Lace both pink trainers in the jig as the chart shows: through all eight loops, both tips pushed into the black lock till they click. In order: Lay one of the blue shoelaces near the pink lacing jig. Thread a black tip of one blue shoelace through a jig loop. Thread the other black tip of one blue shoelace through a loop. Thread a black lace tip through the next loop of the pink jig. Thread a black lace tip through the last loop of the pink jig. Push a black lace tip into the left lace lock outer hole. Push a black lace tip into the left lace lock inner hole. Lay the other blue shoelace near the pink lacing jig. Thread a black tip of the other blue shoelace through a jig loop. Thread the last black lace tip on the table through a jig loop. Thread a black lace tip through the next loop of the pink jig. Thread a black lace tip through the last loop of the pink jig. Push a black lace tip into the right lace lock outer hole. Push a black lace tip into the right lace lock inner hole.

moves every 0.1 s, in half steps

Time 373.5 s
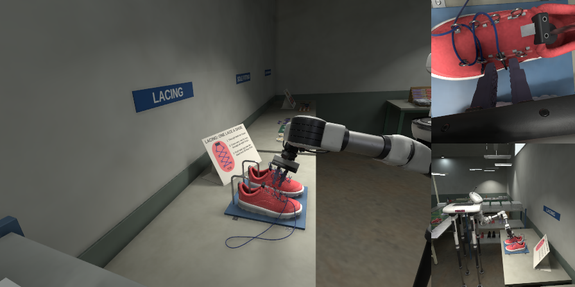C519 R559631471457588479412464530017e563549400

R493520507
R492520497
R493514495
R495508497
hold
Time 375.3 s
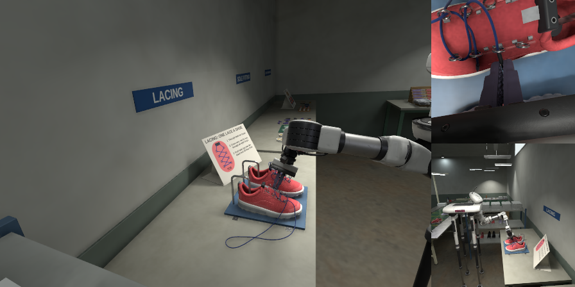C519 R559638473456587477413465535004e562553405

R508532515460522504500
R508526511464518505510
R505514505478510503507
hold
hold
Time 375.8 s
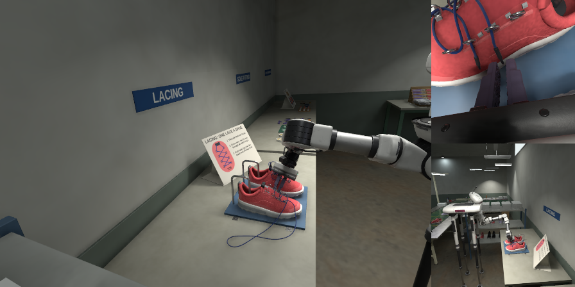C519 R560643476450578462419474553011e566557420

R502498500
R508488501
R518476497496500503500
R525472480491500505500
R527474464485500506500
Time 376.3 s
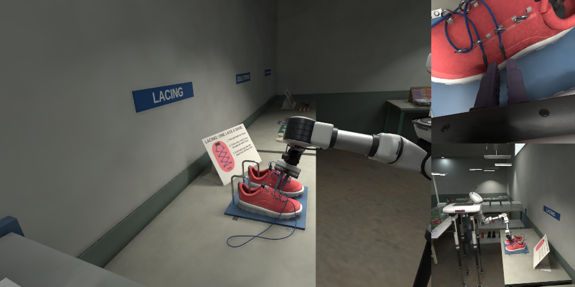C519 R564639474448576460420474554011e566554421

R515488463486500504500
R502502475
R498506486496500501500
hold
hold
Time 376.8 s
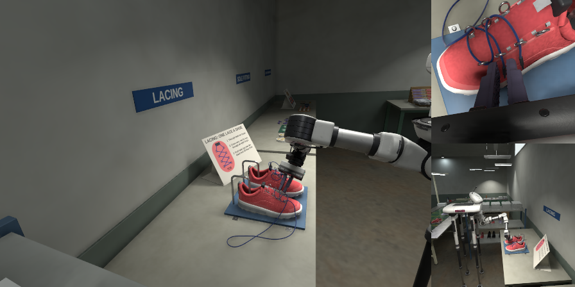C519 R565638468447572456421476556011e566553420

hold
R495508497493500493500
R491514495484500486500e501506508
R491516493486500488500e506498515
R493512495493500495500e505490509
